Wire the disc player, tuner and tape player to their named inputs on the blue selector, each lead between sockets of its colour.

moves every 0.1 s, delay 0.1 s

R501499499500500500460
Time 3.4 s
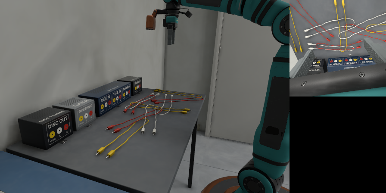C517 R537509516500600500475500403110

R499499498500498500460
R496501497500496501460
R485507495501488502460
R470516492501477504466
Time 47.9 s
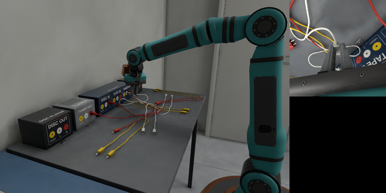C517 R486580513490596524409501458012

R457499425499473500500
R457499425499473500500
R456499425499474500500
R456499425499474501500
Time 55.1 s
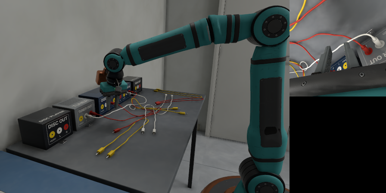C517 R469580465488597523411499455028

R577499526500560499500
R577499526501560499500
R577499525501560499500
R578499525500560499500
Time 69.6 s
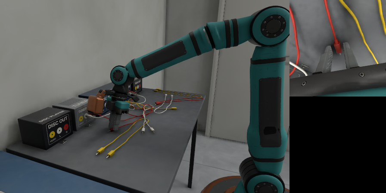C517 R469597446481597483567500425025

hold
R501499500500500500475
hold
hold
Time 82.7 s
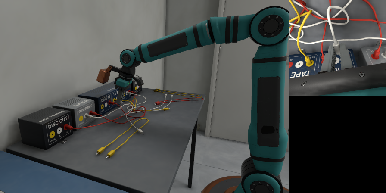C517 R469581489473596507472499404012

R481517511
R488512506
hold
R498502501
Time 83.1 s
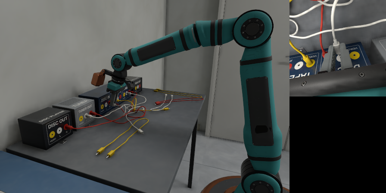C517 R461586494475596510462500407012

hold
hold
R500499499
R498499500500500499500
R496499501499500498500
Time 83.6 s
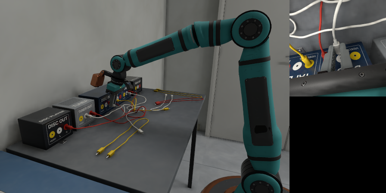C517 R460587494475596510462500407012

R495500502
R494500502
R494499502
R494498502
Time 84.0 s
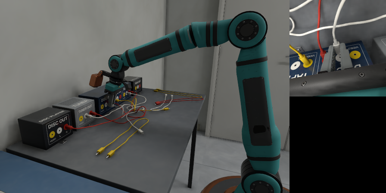C517 R458588495477597509462500407012

R495498502
R494498502
R493499502
R492499503
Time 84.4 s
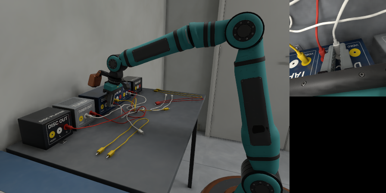C517 R457587495477597509462500407012

R493499503
R491499503
R492499503
hold
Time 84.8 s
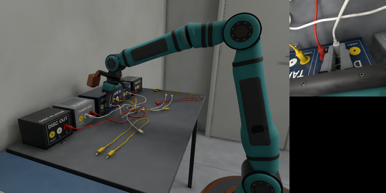C517 R455587496478597509462500407012

hold
R499499500
R501499499
R502499499
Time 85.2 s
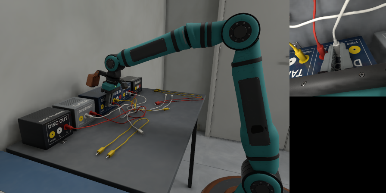C517 R455587496478597509462500407012

hold
hold
hold
hold
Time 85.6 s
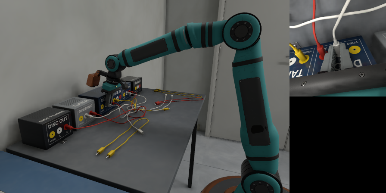C517 R455587496477597509462500407012

R501499499500500500516
hold
hold
hold
R502495499
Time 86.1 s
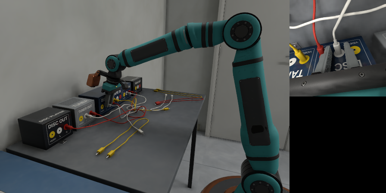C517 R455588496477597509462500407028

R505488498
R509480498
R513475499500498500500
R521478506500494500500
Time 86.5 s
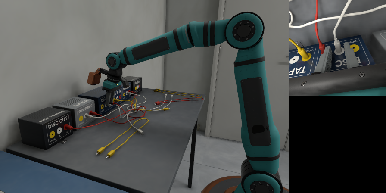C517 R456584496477597509462500407028

R532486516500487499500
R545494527500480498500
R558497537500474497500
R566498542500470497500
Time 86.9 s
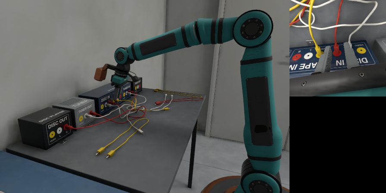C517 R467580502477597506478500403028

R570499545500467496500
R571499546500466496500
R572499547501466496500
R572499547501467496500
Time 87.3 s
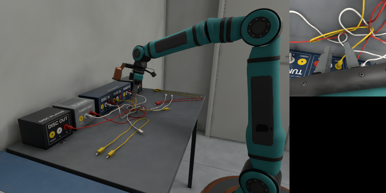C517 R491580517480598497515500401028

R572499546502467496500
R569499544502468496500
R565499542502470496500
R554503535502475497500
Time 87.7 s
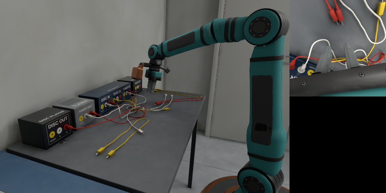C517 R514580532485599492551501414028

R539510525501482498500
R524515514501489498500
R512516506
R504512502
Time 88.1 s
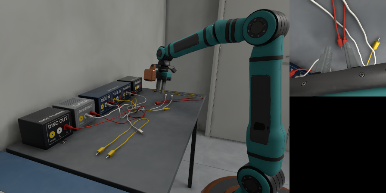C517 R527583541489599490568500426028

R501506500
hold
hold
R501499499
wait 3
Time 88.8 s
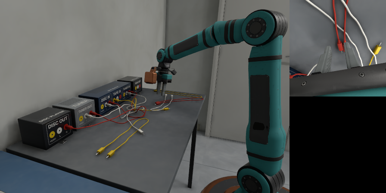C517 R527586541490599490568500427028

hold
R500498498
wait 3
R501500499500500500486
R501502499
